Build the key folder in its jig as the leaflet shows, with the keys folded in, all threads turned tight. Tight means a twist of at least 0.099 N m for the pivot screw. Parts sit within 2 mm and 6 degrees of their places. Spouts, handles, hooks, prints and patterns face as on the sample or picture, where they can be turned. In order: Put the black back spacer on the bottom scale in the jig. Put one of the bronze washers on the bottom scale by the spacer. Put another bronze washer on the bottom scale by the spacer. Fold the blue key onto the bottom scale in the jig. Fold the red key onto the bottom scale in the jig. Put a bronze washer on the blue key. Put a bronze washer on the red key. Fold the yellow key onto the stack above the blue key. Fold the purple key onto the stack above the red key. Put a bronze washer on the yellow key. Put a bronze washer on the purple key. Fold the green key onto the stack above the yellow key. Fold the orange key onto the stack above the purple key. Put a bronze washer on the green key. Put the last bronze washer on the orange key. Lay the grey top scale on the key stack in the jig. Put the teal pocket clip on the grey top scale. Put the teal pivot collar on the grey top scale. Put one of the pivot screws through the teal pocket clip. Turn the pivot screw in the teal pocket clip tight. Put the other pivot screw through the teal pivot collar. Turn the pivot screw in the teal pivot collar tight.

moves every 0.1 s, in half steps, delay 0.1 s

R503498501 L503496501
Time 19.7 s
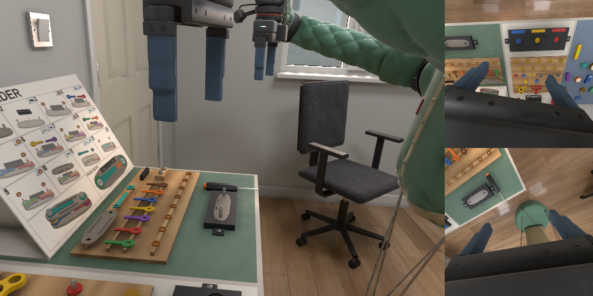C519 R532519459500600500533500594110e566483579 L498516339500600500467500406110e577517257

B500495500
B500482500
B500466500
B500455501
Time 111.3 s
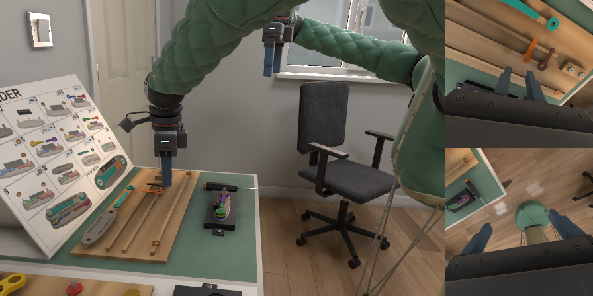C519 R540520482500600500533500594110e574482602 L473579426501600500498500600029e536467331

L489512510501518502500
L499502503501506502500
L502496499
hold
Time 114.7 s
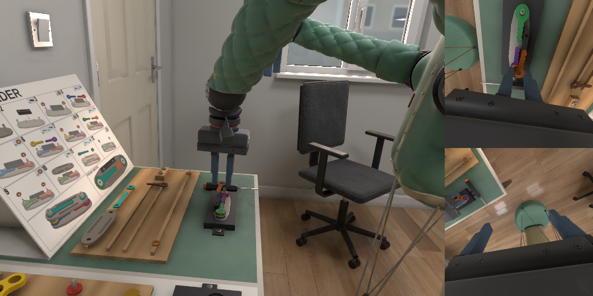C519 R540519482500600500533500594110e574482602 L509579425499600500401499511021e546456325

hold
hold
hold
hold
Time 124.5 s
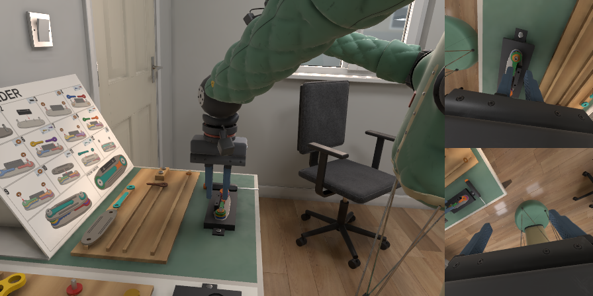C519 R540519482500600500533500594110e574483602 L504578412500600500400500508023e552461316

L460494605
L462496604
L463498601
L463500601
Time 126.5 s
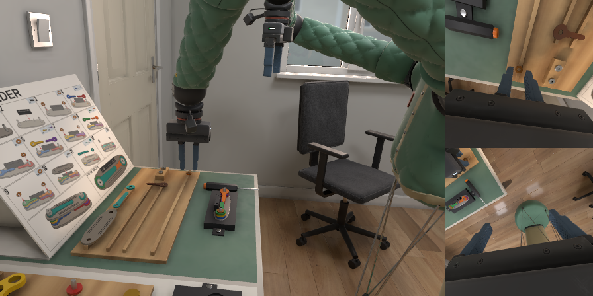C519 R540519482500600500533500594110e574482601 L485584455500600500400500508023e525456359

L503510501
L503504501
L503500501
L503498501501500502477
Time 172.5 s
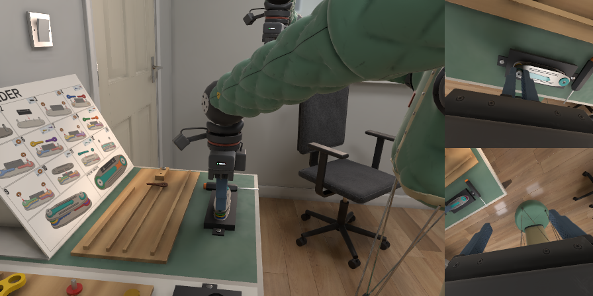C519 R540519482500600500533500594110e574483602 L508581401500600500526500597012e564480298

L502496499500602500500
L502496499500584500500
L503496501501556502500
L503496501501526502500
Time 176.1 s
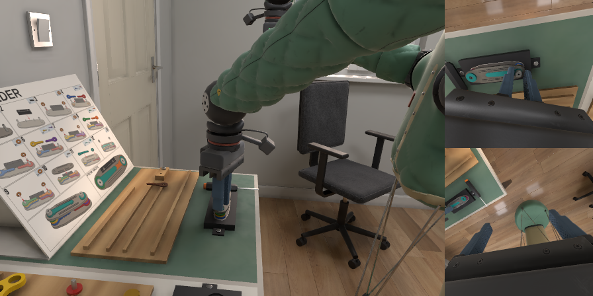C519 R540519482500600500533500594110e574482602 L508580401500600500476500403019e563470302

L503496501500388500500
L503496501500388500500
L503496501500390500500
L503496501500388500500
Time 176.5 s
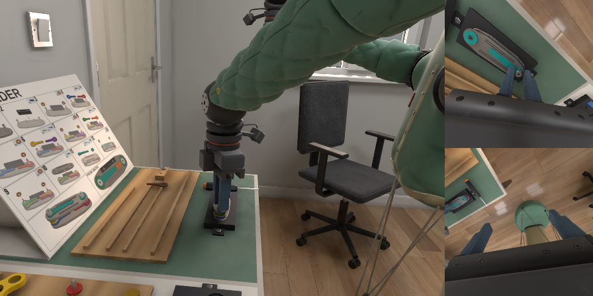C519 R540520482500600500533500594110e574482602 L508580401500600500554500416019e563465305

L503496501501388502500e489486517
L502498499501390502500
L502498499500392500500
L503496501500408500500
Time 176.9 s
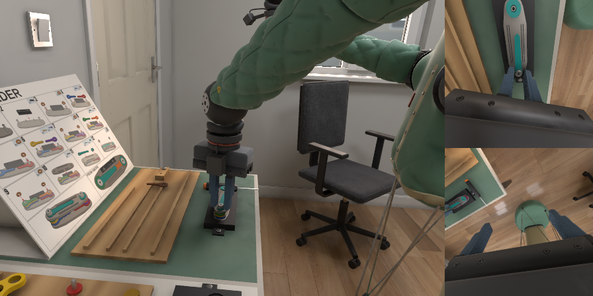C519 R540519482500600500533500594110e574482602 L508581401500600500598500481019e563461307

L503496501500428500500
L503496501500458500500
hold
hold
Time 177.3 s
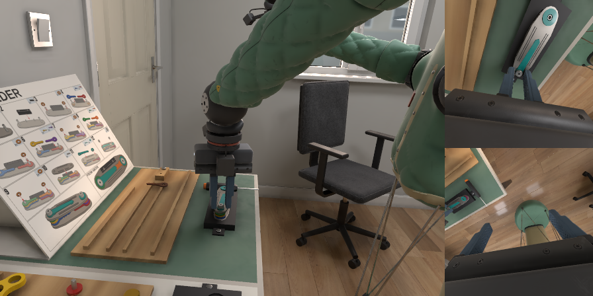C519 R540520482500600500533500594110e574482602 L508581401500600500599500516019e563459308

hold
L503496501500500500481
hold
hold
hold
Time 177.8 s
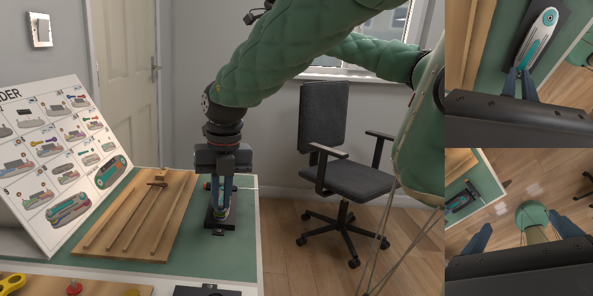C519 R540519482500600500533500594110e574482602 L508580401500600500599500516012e563459308

hold
hold
L503496501500516500500
L503498501500542500500
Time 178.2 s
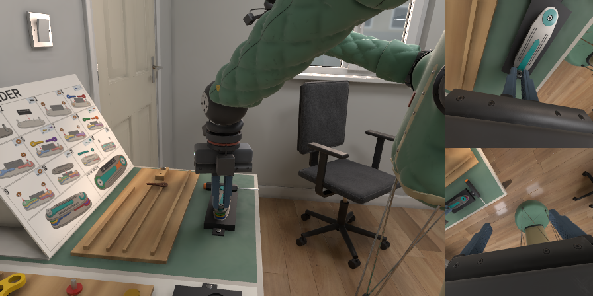C519 R540520482500600500533500594110e574482602 L508580401500600500599500512011e563459308

L503498501500570500500
L503498501500592500500
L503498501500604500500
L503498501500610500500
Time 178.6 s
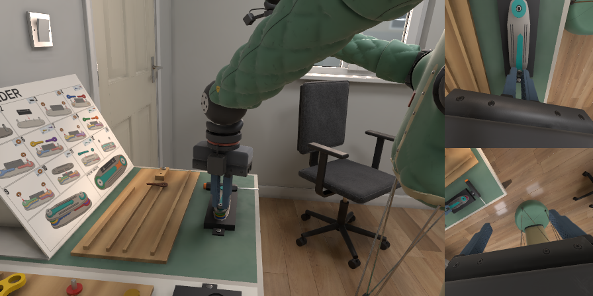C519 R540520482500600500533500594110e574482602 L508580401500600500588500452011e563463306

L503498501500614500500
L504498500500612500500
L504498500500610500500
L503498501500612500500
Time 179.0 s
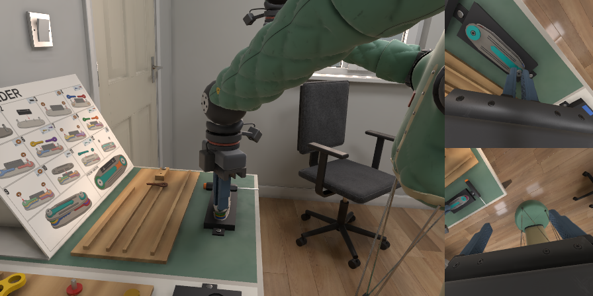C519 R540520482500600500533500594110e574482602 L508580401500600500525500403011e563468303

L503498501500610500500
L503498501500612500500
L503498501500610500500
L503498501500612500500
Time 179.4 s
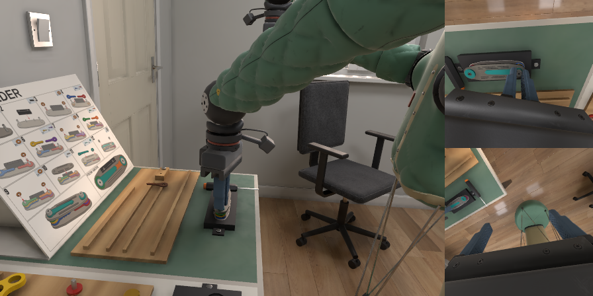C519 R540520482500600500533500594110e574482602 L508580402500600500447500415011e563471302

L503498501500610500500
L503498501500612500500
L502498499500612500500e491518500
L502498499500610500500
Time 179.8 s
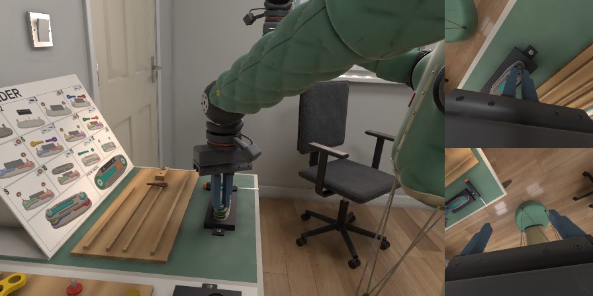C519 R540520482500600500533500594110e574483602 L508580402500600500402500480011e564474300

L502498499501612502500
L502498499501614502500
L502498499498614501500
L502498499498610501500
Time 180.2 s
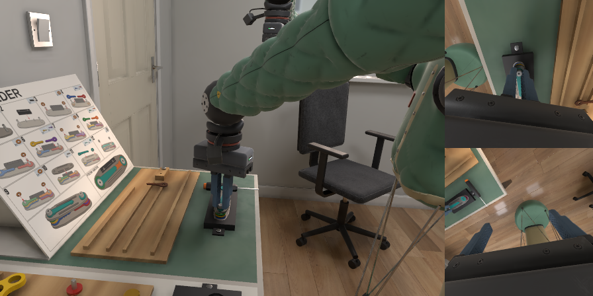C519 R540519482500600500533500594110e574483602 L508580402500600500418500558011e564477299

L502498499500612500500
L502498499500614500500e490512503
L502498499501612502500
L503498501501610502500
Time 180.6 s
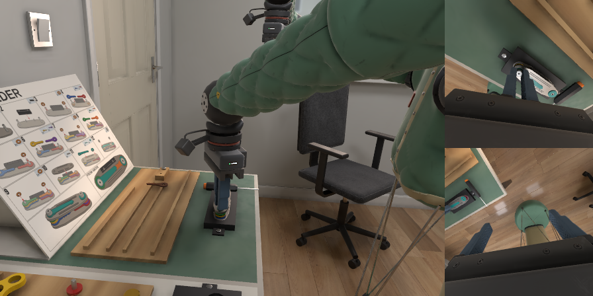C519 R540520482500600500533500594110e574483602 L508580401500600500486500599011e564479298

L503498501498610501500
L503498501498612501500
L501498502500602500500e492508502
L503498501500586500500
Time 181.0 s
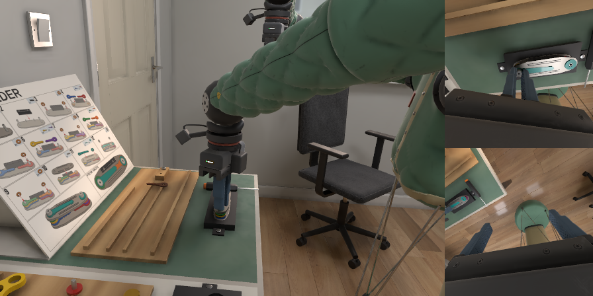C519 R540520482500600500533500594110e574483602 L508581401500600500560500580011e564480298

L503498501500558500500
L503496501500528500500
hold
hold
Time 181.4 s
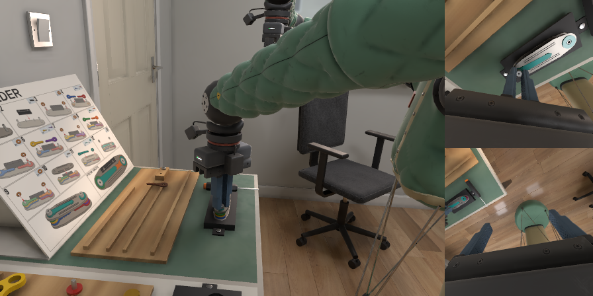C519 R540520482500600500533500594110e574483602 L508581401500600500579500561011e564481297

hold
hold
L503498501500500500510
L503498501500500500509
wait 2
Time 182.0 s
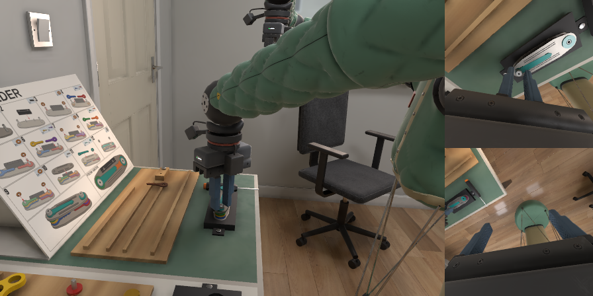C519 R540519482500600500533500594110e574483602 L508581402500600500579500561020e564481298

L502496499500484500500
L503496501500458500500
L503496501500430500500
L503496501500406500500
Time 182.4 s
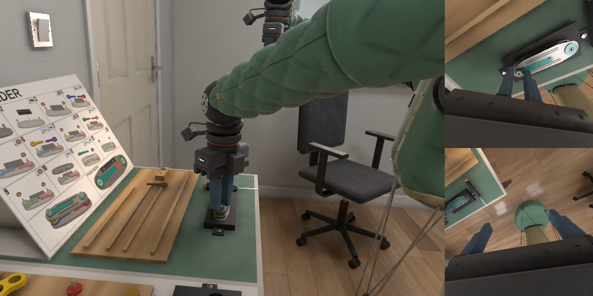C519 R540519482500600500533500594110e574483602 L508581402500600500559500581020e564480298

L503496501501394502500e492494506
L503496501501392502500
L504496500500390500500
L503496501500386500500
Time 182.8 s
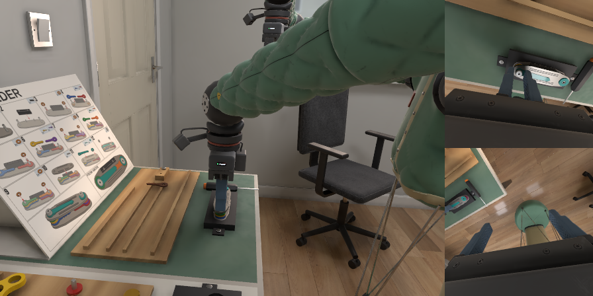C519 R540519482500600500533500594110e574483602 L508581401500600500485500599020e564479298

L503496501500386500500e489488513
L503496501500388500500
L502496499500390500500
L502496499500390500500e489488513
